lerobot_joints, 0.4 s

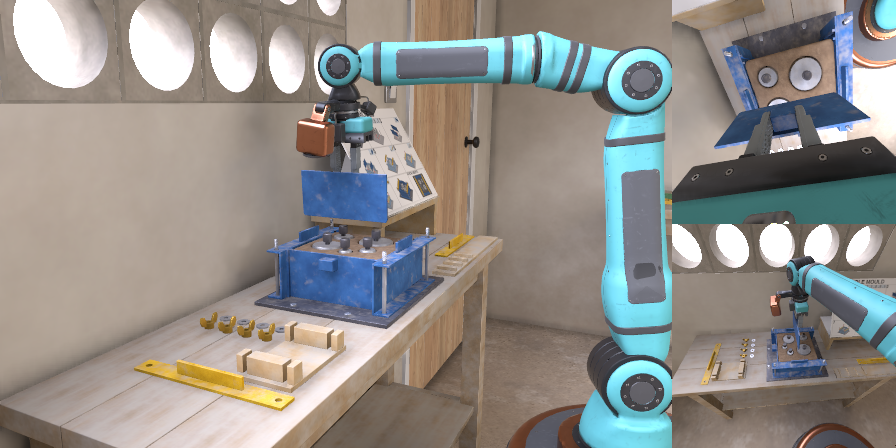R joints -9 0 91 -4 91 -70, 647 77 240, -2 -8 -100, -98 19 0, 32. Camera 304 1252 385, 29 -94 -20, -96 -30 -1
{"j1.pos": -9.2, "j2.pos": 0.0, "j3.pos": 90.6, "j4.pos": -4.4, "j5.pos": 90.9, "j6.pos": -69.7, "grip.pos": 29}

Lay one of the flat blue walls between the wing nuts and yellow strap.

{"j1.pos": -18.6, "j2.pos": 7.5, "j3.pos": 82.1, "j4.pos": -7.5, "j5.pos": 94.5, "j6.pos": -60.7, "grip.pos": 20}
